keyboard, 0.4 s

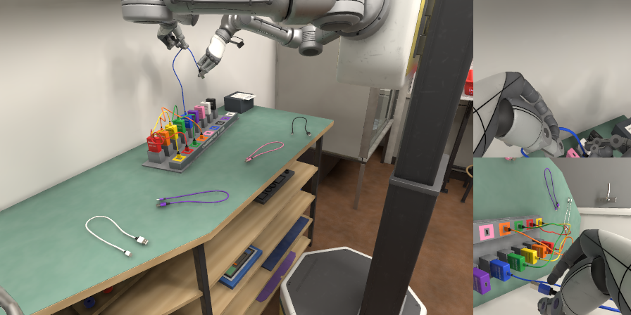R -155 278 1248, -71 68 16, -1 22 -98, 11, tips 15 32 135, 16 70 136, 7 47 80, -11 44 72. L -209 179 1204, 39 81 43, 74 0 -67, 0, tips 19 -47 122, 20 -57 123, 7 -48 68, -11 -47 60. Base. Camera 1373, -2 48 88, 100 4 0

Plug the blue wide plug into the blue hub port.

R> d1 l1 x11 thumb 2 7 0 index 1 -9 0
